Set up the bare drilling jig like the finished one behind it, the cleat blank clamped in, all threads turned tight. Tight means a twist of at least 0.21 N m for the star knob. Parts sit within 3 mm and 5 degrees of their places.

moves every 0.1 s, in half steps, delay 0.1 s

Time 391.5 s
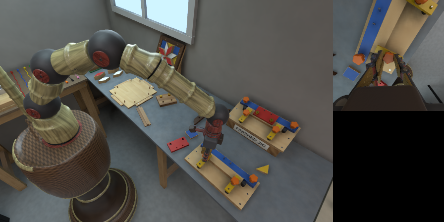C546 R543682357499600500458500409029e456557372

R497496496501608498500
R497496496500610500500
R497496496500610500500
R496496495500610500500
R496496495500608500500
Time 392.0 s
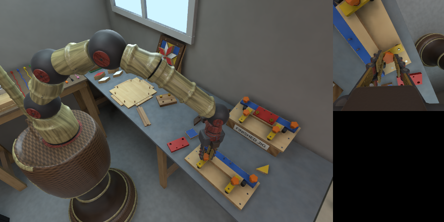C546 R544682357499600500401499485029e456557372

R496496495500610500500
R494496495500612500500
R494496495500606500500
R496496498500568500500
hold
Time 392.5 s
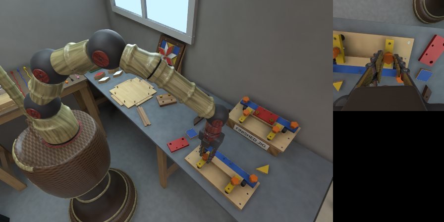C546 R544682357500600500429500570029e455557372

R495496497500508500500
hold
R495496497500502500510
hold
hold
hold
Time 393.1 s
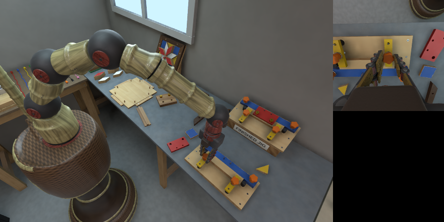C546 R544682357500600501432500573029e455557372

R496496498
hold
R497494501
R497482501
R496468503498500499528
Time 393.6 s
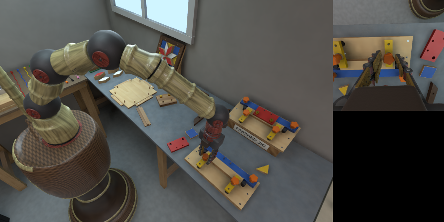C546 R543682357500600500432499574039e456557372

R493458505498502499500
R482456513500504500500
R466462530500506500500
R445476548500508500500
R433488562500512500500
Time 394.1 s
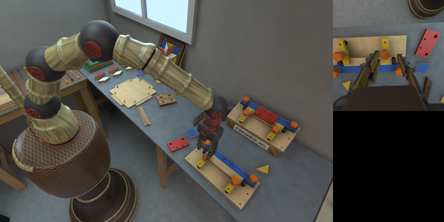C546 R541674359500600500434500575048e450550374

R425494569502516501500
R423500570502520501500
R426510567502522501500
R435526559502522501500
R448540547501520503500
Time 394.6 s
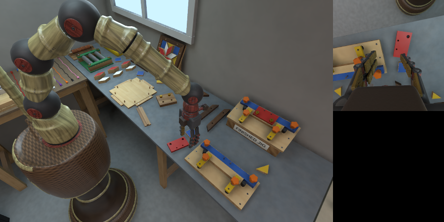C546 R522674378501600500447501585067e438540383

R464550531501516503500
R480548517500512500500
R490538506500508500500
R495522502
R496508500
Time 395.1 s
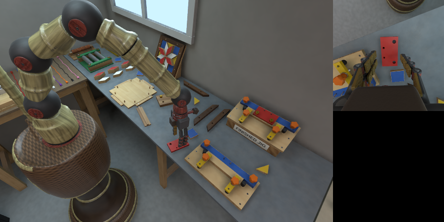C546 R514685385500600499459500591067e439543386

hold
hold
R497510501
R499526502
R498540504
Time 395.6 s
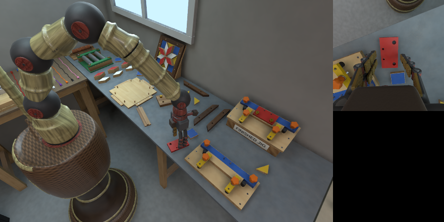C546 R513689385500600499459500591067e440544386

R498540504
R495532502501502498500
R496518500
hold
hold
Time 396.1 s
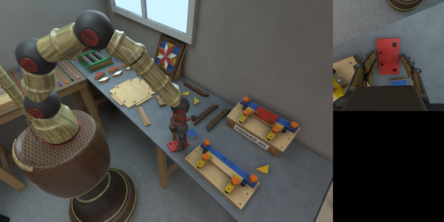C546 R514698386500600500460500592067e445549386

hold
R497498501500500500483
hold
R498498499
hold
hold
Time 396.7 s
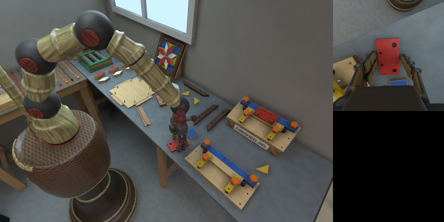C546 R514698386500600500460500592067e445549386

hold
hold
hold
hold
hold
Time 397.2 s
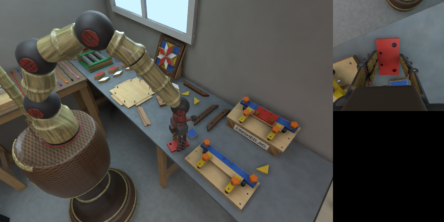C546 R514698386500600500460500592057e445549386

R497498501500500500490
hold
hold
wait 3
R498482499
R498466499
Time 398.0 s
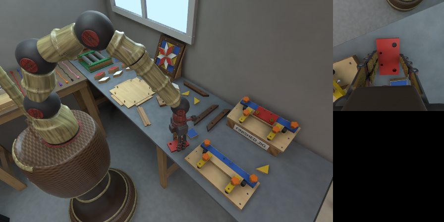C546 R513698386500600500460500592057e445550386

R498446499
R496438500500498500500
R501438498500490500500
R505444496500482500500
R511450492500472500500
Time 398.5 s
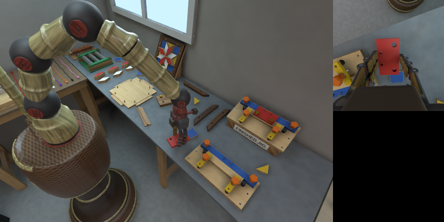C546 R514687386500600500457500590057e439543386

R515454490500466500500
R521458486500464500500
R525464482500462500500
R532470478500462500500
R535478476500462500500
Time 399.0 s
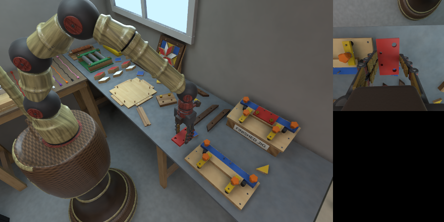C546 R520675382500600500429500571057e438540385

R536486474498464499500
R536488474499464497500
R535492476499462497500
R536494474500462500500
R537496472500462500500
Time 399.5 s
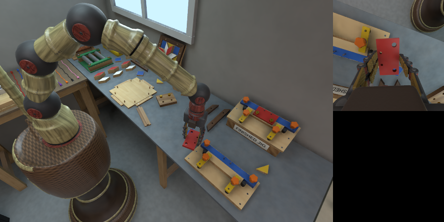C546 R530673375500600500409500542057e443544382

R537496472498464499500
R536496474499464497500
R538494475499462497500
R536494474500462500500
R536496474500462500500
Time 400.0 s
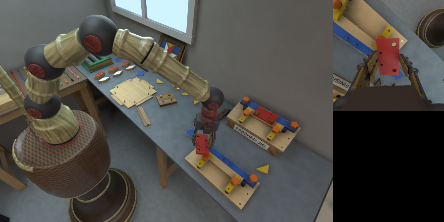C546 R541673368500600500400500509057e450550378

R538494475499462497500
R536496474499464497500
R536494474498464499500
R536494474500462500500
R536496474501462498500
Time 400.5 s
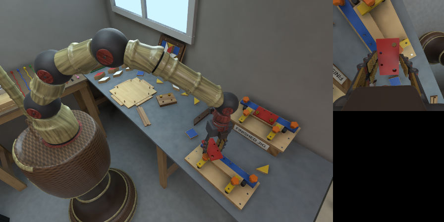C546 R551673362499600500403499478057e457557375

R536496474499462497500
R536496474498464499500
R536496474498464499500
R536504474501466498500
R533512476501472498500
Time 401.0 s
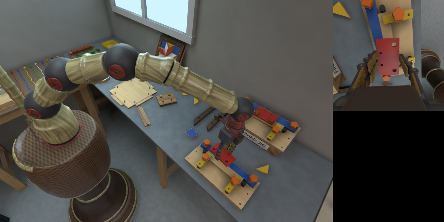C546 R562674354499600500418499443057e464567371

R520526483498484499500
R511534492498492499500
R500532500
R497522501
R496508500
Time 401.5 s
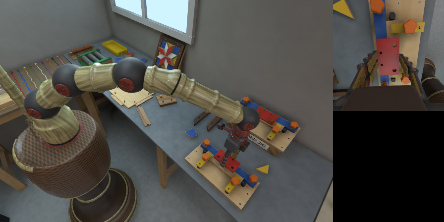C546 R567682351499600500425499434057e469576369

R496500500
hold
hold
R495502502
R495508502
R496510503
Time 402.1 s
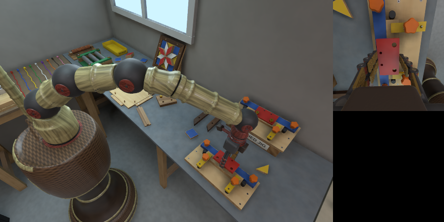C546 R567684351499600500425500434057e470577369

R497506501
R496502500
hold
hold
hold
hold
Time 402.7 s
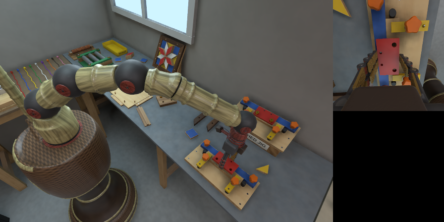C546 R567686351500600500425500434057e470578369

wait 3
R496500500
R496506500
R496510500
R496508498500500500510
R496502498500500500508
hold
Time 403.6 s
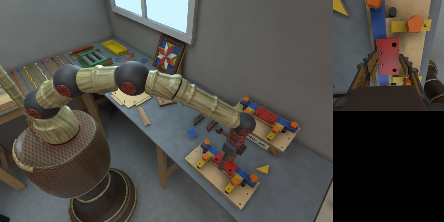C546 R567689351500600500425500434057e471580369

R496496500
hold
hold
hold
hold
